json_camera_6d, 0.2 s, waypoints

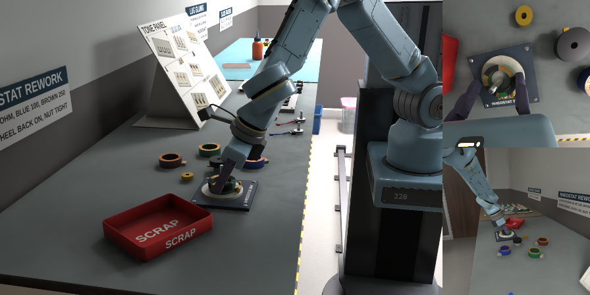R 10 50 910, -41 82 41, 23 -35 91, 63. Camera 405, -2 -93 -35
{"arm": {"position": [0.010, 0.050, 0.910], "rotation": [-0.885, -0.463, 0.044, 0.226, -0.346, 0.911], "gripper": 0.063}}

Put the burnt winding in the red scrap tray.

{"arm": {"position": [0.010, 0.055, 0.911], "rotation": [-0.886, -0.463, 0.044, 0.225, -0.345, 0.911], "gripper": 0.060}}
